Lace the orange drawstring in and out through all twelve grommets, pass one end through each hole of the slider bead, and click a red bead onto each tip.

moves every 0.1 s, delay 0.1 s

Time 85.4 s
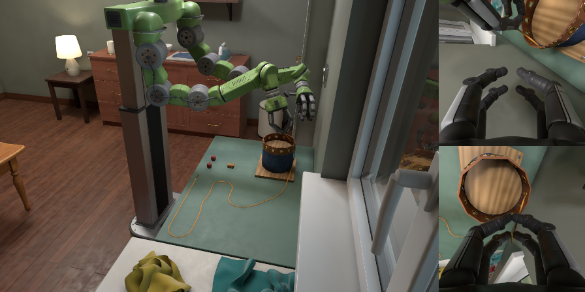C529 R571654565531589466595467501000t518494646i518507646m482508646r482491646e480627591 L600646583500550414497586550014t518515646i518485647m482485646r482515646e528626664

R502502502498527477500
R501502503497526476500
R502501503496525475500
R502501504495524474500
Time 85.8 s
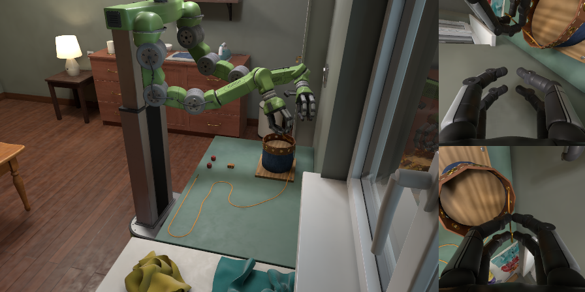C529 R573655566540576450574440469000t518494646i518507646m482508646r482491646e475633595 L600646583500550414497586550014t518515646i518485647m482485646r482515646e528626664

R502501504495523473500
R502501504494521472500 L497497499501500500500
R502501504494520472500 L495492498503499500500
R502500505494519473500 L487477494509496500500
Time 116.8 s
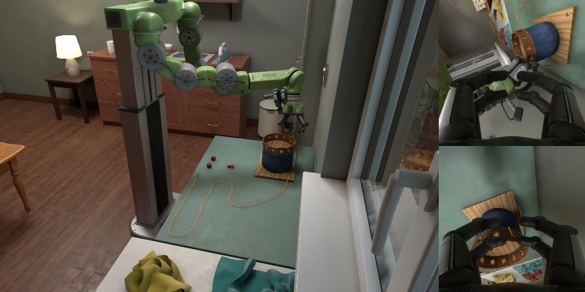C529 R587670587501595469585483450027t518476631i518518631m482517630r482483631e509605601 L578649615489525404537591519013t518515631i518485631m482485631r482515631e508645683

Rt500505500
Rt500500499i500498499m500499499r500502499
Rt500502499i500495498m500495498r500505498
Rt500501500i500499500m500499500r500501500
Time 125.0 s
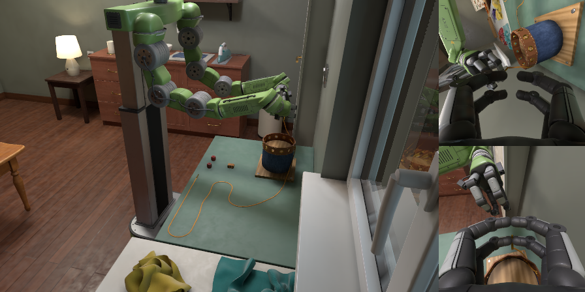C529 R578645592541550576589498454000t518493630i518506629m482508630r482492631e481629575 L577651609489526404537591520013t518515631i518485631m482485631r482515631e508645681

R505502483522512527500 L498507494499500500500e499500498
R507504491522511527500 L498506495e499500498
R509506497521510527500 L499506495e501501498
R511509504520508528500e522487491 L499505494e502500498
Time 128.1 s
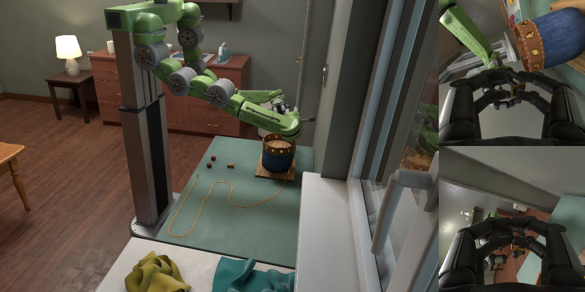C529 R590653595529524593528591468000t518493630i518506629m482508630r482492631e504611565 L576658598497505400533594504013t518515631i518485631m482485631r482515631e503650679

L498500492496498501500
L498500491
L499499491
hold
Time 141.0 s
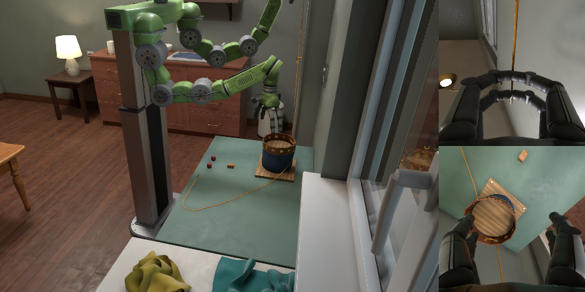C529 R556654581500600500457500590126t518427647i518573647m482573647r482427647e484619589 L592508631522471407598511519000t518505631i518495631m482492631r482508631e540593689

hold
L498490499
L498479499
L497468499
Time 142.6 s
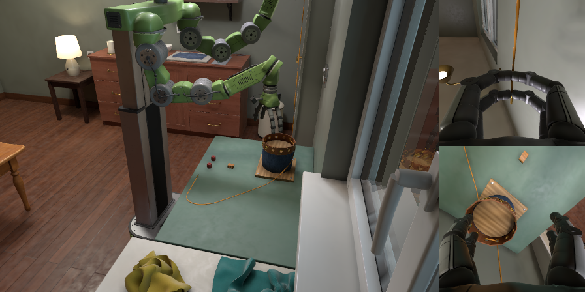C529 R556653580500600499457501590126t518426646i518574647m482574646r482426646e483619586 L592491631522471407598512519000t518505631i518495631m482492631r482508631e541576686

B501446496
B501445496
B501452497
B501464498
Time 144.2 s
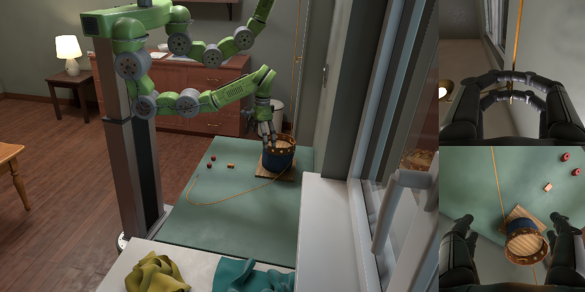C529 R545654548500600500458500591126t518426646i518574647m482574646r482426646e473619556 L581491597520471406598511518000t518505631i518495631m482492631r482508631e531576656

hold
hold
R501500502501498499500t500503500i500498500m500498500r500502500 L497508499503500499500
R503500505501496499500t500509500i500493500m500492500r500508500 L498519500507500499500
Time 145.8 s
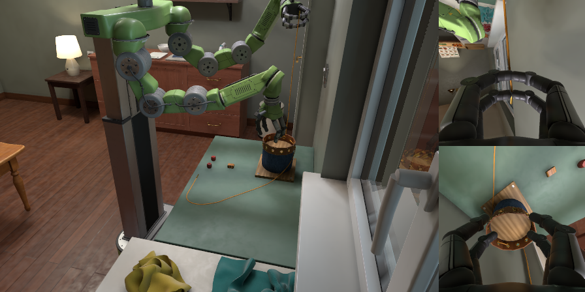C529 R558656561506599511432496574064t518456647i518535647m482534647r482466647e480617559 L583554599513533407599489509000t518505631i518495631m482492631r482508631e529595657

R514502515504490496500t500512500i500487500m500488500r500512500 L501560500517506496500
R513502514503490496500t500512500i500487500m500488500r500512500 L500559500517506497500
R511502513503491495500t500512500i500488500m500489500r500506500 L500559500516506497500
R511501512503492495500t500512500i500494500m500494500r500506500 L500559500515506497500
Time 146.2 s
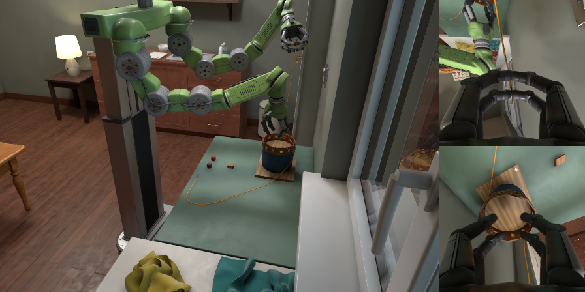C529 R564657567509598517423496564039t518468647i518523647m482522647r482479647e484618560 L583576599509551414599483500000t518505631i518495631m482492631r482508631e526603654

R510501511502493496500t500512500i500496500m500496500r500504500 L500560499515506498500
R508502510502493496500t500503499i500493498m500494498r500506498 L501560499516506498500
R505505507502495497500t500512495i500479491m500480491r500521491e503503501 L501560500516507498500e490510489
R503506504501497498500t500504500i500500499m500501500r500501500e504506500 L500560500516507498500e489507489
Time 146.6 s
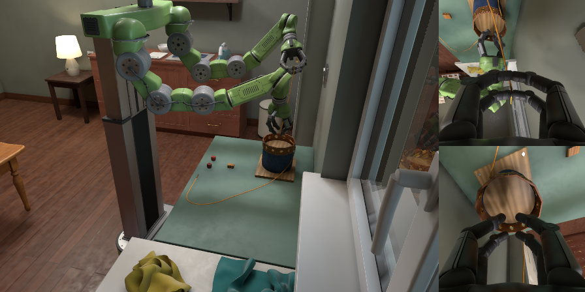C529 R569658573512597522415499553014t518483646i518513647m482513647r482487647e487618561 L584604600504569428597481486000t518505631i518495631m482492631r482508631e523611650

R502507503501498498500t500507498i500493497m500493497r500508497e503504500 L499559500516507498500e489506489
R501508503501498499500t500496503i500510504m500507503r500494503e503505500 L500560499516507498500e493509488
R501507502t500499502i500507503e503503500 L501559499516508499500e497511487
R500509502t500498502r500494502e501504500 L501560500516508499500e499515486
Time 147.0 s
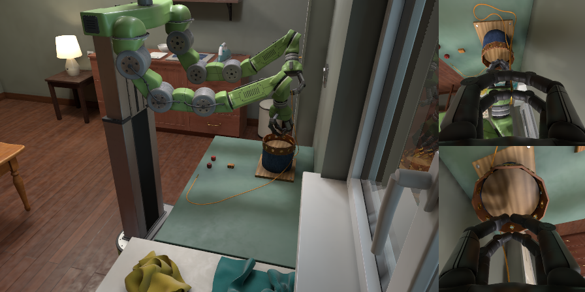C529 R571661575513596524413500550000t518489645i518505644m482507645r482493645e487620561 L585630601498583445595483472000t518505631i518495631m482492631r482508631e518614645

R500509501500500499500e501500500 L501559500516508499500e503519485
R499508500m500501500e499504500 L500559499517508500500e502512491
R498508500 L500555499516507500500
R498508500 L500548498515507500500
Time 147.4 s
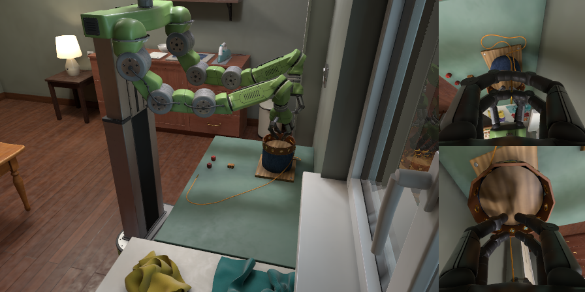C529 R571665575514596524413500549010t518487647i518512647m482513647r482487647e487622562 L586656601492594465590492458000t518505631i518495631m482492631r482508631e518620640

R498508500 L498539496511505499500
R499508500 L496529493507503499500
R499506501 L493520490
R498505501 L492513489
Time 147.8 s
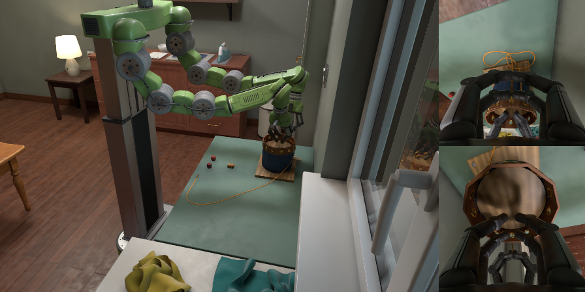C529 R571668575514596524413500550010t518487647i518512647m482513647r482487647e487624562 L586672601490598481587500450000t518505631i518495631m482492631r482508631e519624635

R498503500 L494506493
L497502497
hold
hold
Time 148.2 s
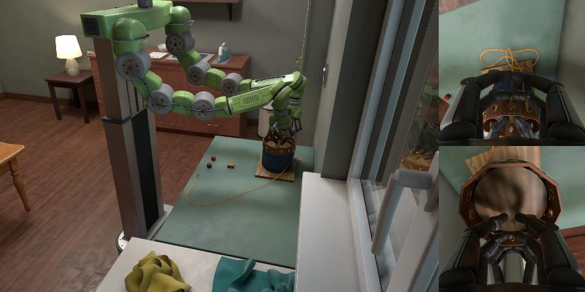C529 R571670576514596524413500549010t518487647i518512647m482513647r482487647e486624562 L584677597490598482587500450000t518505631i518495631m482492631r482508631e517627634

R499500500
hold
hold
hold
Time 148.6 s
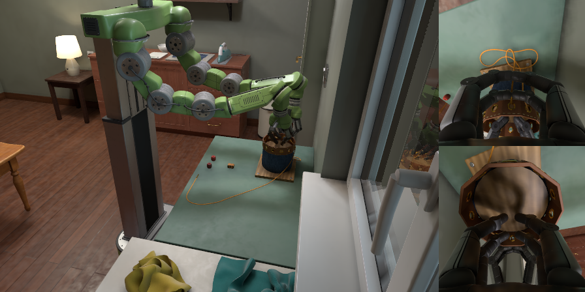C529 R572671576514596524413500550010t518487647i518512647m482513647r482487647e487624562 L584677597490598482587500450000t518505631i518495631m482492631r482508631e517627634

hold
hold
R498499499
hold
hold
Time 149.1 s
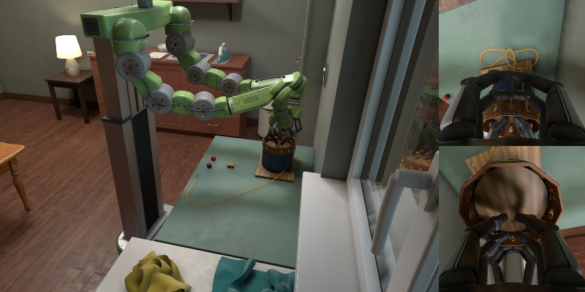C529 R572671576514596524413500550010t518487647i518512647m482513647r482487647e486624562 L584677597490598482587500450000t518505631i518495631m482492631r482508631e517627634

hold
L496498495
L493497491
R500502503 L492497489
R502505506 L492496489
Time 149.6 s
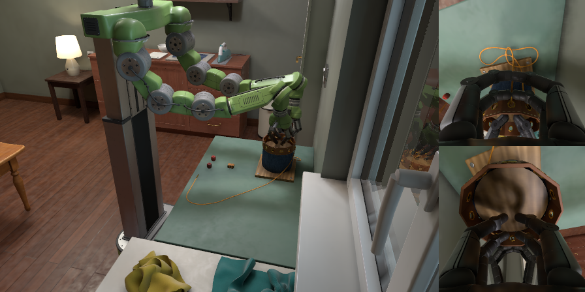C529 R572671576514596524413500550010t518487647i518512647m482513647r482487647e486624562 L583677596490598482587500450000t518505631i518495631m482492631r482508631e517627633

R503505508 L493496490
R503502507 L493497491
R501500505 L495498494
hold
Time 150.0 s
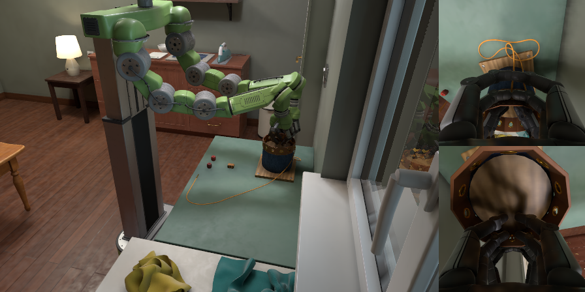C529 R573673578514596524413500549010t518487647i518512647m482513647r482487647e488624563 L580676592490598482587500450000t518505631i518495631m482492631r482508631e515627631

L498498498500500500500
R499499501
Rt500502500i500498500m500499500r500501500
Rt500505500i500495500m500496500r500505500
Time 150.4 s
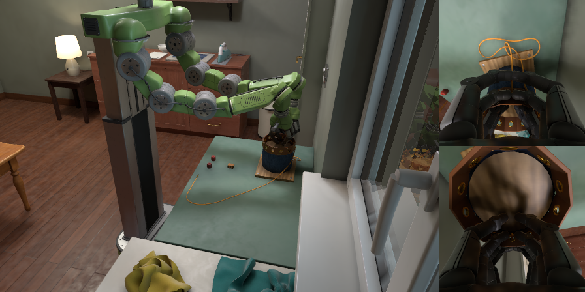C529 R573673579514596524413500549010t518487647i518512647m482512646r482487646e488624563 L580676591490598483587500450000t518505631i518495631m482492631r482508631e515627631

Rt500505500
Rt500505500i500495500m500496500r500505500
Rt500505500i500495500m500501500r500505500
Rt500502499i500496498m500496498r500504498
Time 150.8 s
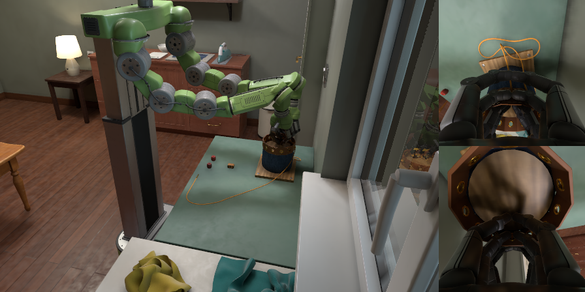C529 R573673579514596524413500549001t518492647i518508647m482510647r482491647e488624563 L580676591490598482587500450000t518505631i518495631m482492631r482508631e515627631

Rt500505497i500492496m500491496r500509496
Rt500508495i500488493m500486494r500513493
hold
hold
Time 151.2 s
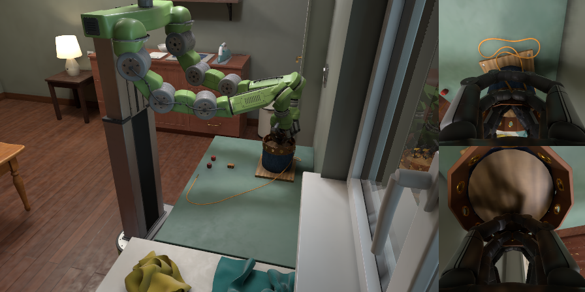C529 R573673579514596524413500549000t518494646i518506646m482509646r482492647e488624563 L580676591490598482587500450000t518505631i518495631m482492631r482508631e515627631

Rt500507497
hold
hold
hold
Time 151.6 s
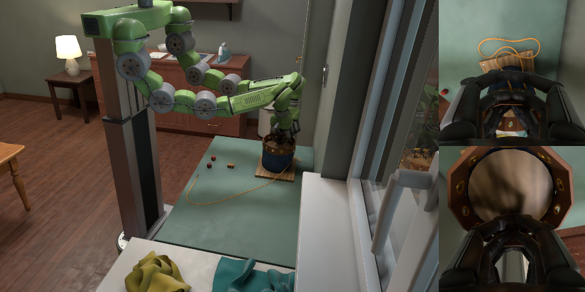C529 R573673579514596524413500549000t518494646i518506645m482508646r482492646e488624563 L580676591490598482587500450000t518505631i518495631m482492631r482508631e515627631

Rt500503498i500495498m500493497r500507497
Rt500500499i500499499m500496498r500504498
Rt500500499
hold
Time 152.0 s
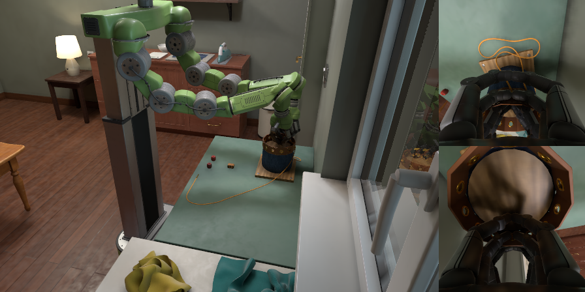C529 R573673579514596524413500549000t518494646i518506645m482508646r482492646e488624563 L580676591490598482587500450000t518505631i518495631m482492631r482508631e515627631

hold
Lt501483486i500527477m500525479r500474479
Lt501493493i500513488m500514489r500486489
Lt500506499i500496497m500499498r500501497
Lt500510501i500490500m500493500r500507500
Lt500509501m500491500r500509500
Rt500502500i500497499m500496499 Li500493501m500490501r500509501
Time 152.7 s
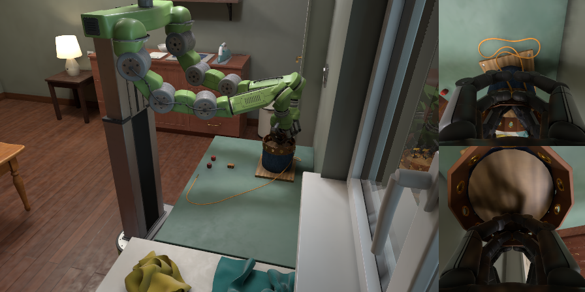C529 R573673579514596524413500549000t518493645i518506645m482508646r482492646e488624563 L580676591490598482587500450005t518512630i518490630m482491629r482510629e515627631

Lm500492501r500508501
hold
Rt500502499 L498499498i500499500m500496502r500505502
hold
Ri500497499 L499497500r500503502
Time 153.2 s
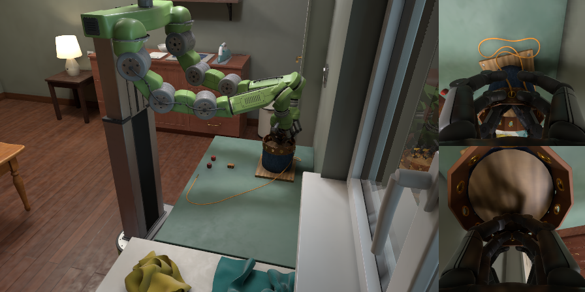C529 R573673579514596524413500550000t518493646i518506645m482509646r482492646e488624563 L580676591490598482587500450014t519515630i518485630m482483630r482516630e515627631

L500494503m500498502
L502489506
L504484509m500502500r500499500
L503480514m500503499r500497499
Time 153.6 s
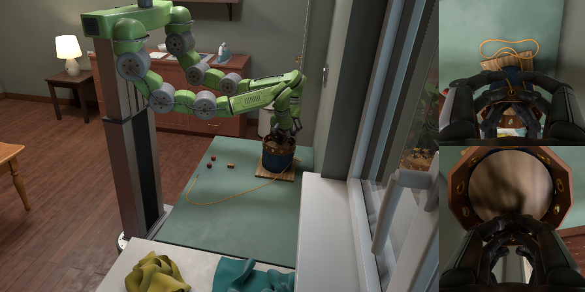C529 R573673579514596524413500550000t518493646i518506645m482509646r482492646e488624563 L581674592490598482587500450014t519515630i518485630m482481632r482519631e516626631

L500479520m500503499
L495481527501500500500m500502499r500497499
L490483531
L488487531r500499500
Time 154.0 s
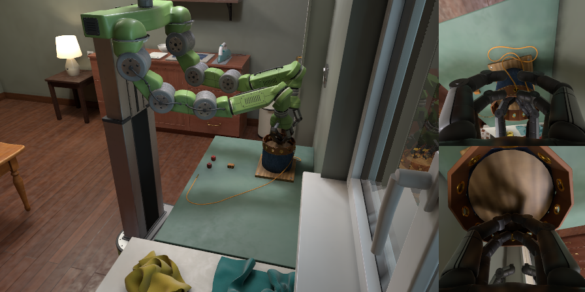C529 R573673579514596524413500550000t518493646i518506645m482509646r482492646e488624563 L582666600490598482587500450014t519515630i518485630m482484631r482516631e516623635

L489491524
L493494515500500501500
L496497506
Re502500500 Le500489501
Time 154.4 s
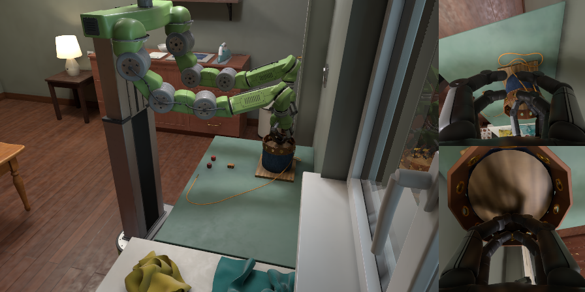C529 R573673579514596524413500550000t518493646i518506645m482509646r482492646e488624563 L578662610491598482587499450014t519515630i518485630m482485631r482515631e512622640

hold
hold
hold
Lt500502502i500498502m500499502r500502502
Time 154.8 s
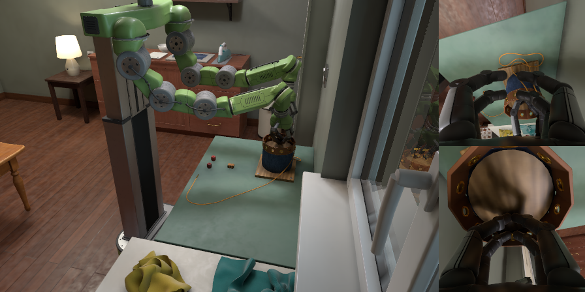C529 R573673579514596524413500550000t518493646i518506645m482509646r482492646e488624563 L578662610490598483587500450014t519515630i518485630m482485631r482515631e511619640

Lt500513511i500487511m500488511r500512511
Lt500530517i500466518m500467518r500533518
Lt500549514i500455514m500455514r500545514
Lt500543505i500459505m500459505r500541505
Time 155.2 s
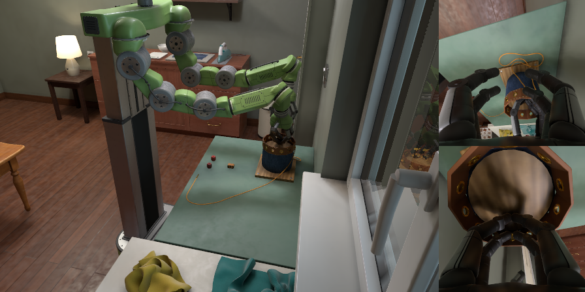C529 R573673579514596524413500550000t518493646i518506645m482509646r482492646e488624563 L578662610490598483587500450057t519536645i518463646m482464646r482536646e511619640

Lt500529498i500471498m500471498r500529498
Lt500512498i500485498
hold
hold
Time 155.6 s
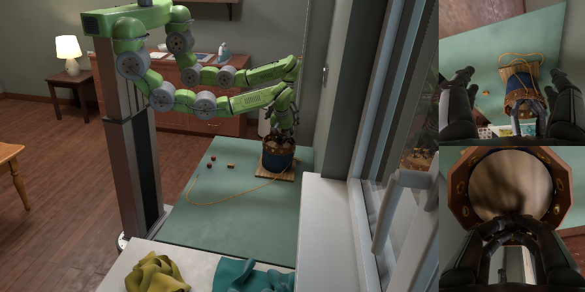C529 R573673579514596524413500550000t518493646i518506645m482509646r482492646e488624563 L578662610490598483587500450126t519574647i518427647m482428647r482572647e511619640

Lr500501500
R498499499 Lt500492500i500505500m500505500r500494500
R497498497 Lt500487500i500511500m500511500r500488500
R495498495 Li500511500m500512500r500488500
R495497494 Lt500492500i500511500m500511500r500489500
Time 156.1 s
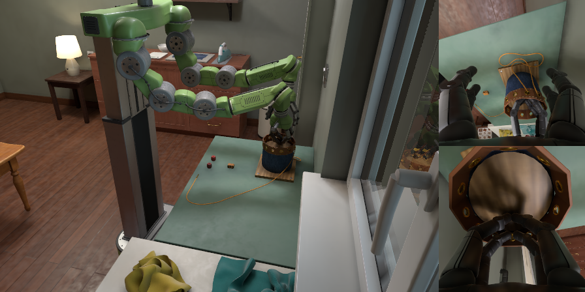C529 R573673578514596524413500549000t518493646i518506645m482509646r482492646e488624563 L578662610490598483587500450119t519567647i518432647m482432647r482567647e511619640

R494497494500501500500 Lt500494500i500511500m500511500r500488500
R495497495499502500500 Lt500495500i500511500m500512500r500488500
R494497496498504501500 Lt500495500i500511500m500511500r500488500
R493497498497506501500 Lt500494500i500511500m500512500r500488500
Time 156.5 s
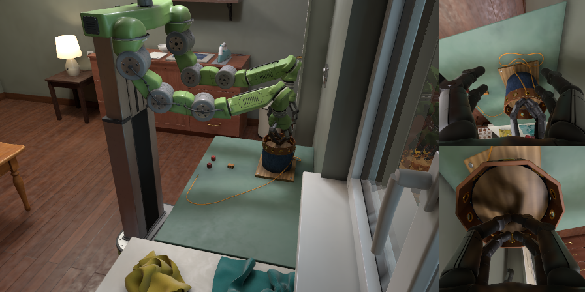C529 R572672576514596523414501551000t518493646i518506645m482509646r482492646e486625562 L578662610490598483587500450095t519557647i518446647m482447647r482552647e511619640

R493497500496508501500 Lt500492500i500511500m500512500r500488500
R493497500495509500500 Lt500491500i500511500m500512500r500488500
R493496500495509500500 Lt500491500i500511500m500512500r500488500
R493496501495509501500 Lt500491500i500512500m500512500r500488500
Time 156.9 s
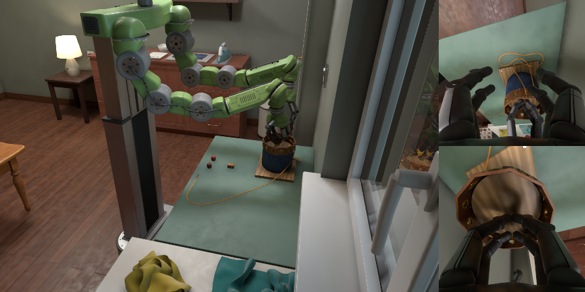C529 R569671576516598515421503561000t518493646i518506645m482509646r482492646e484627564 L578662610490598483587500450070t519547647i518460647m482462647r482536647e511619640

R493495501495509501500 Lt500491500i500512500m500512500r500488500
R493496500494508501500 Lt500489500i500513500m500512500r500488500
R492496500494508501500 Lt500488500i500513500m500513500r500488500
R493495501494508502500 Lt500487500i500512500m500507500r500494500
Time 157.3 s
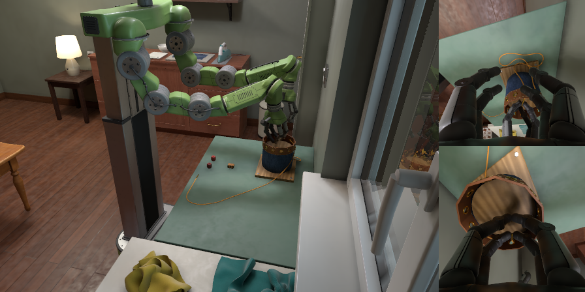C529 R567669576516599506428507569000t518493646i518506645m482509646r482492646e482627567 L578662610490598483587500450044t519534647i518475647m482476647r482522647e511619640

R492494502494508502500 Lt500487500i500506500m500506500r500494500
R492493501493508503500 Lt500487500i500505500m500504500
R491492501493508503500 L499498501500498500500t500496499i500507498m500508498r500492498
R491492501493507503500 L498497501501492501500t500497500i500502500m500502500r500499500
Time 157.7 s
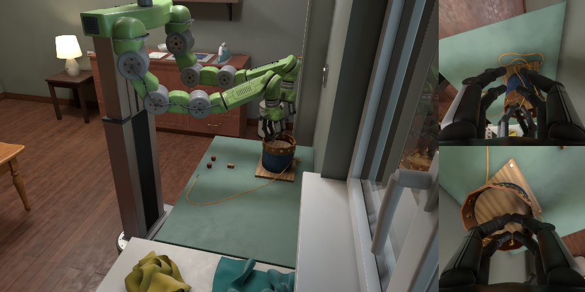C529 R564667576513599495437512576000t518493646i518506645m482509646r482492646e481626570 L578662610490598483587500450018t519518647i518484647m482484647r482515647e511619640

R490492501494507502500 L498495502503485502500t500497500
R489492501494507502500 L498493502504477503500
R487492501495508501500 L498491502505471503500i500499500
R484494500498508498500 L498491502505467503500m500499500
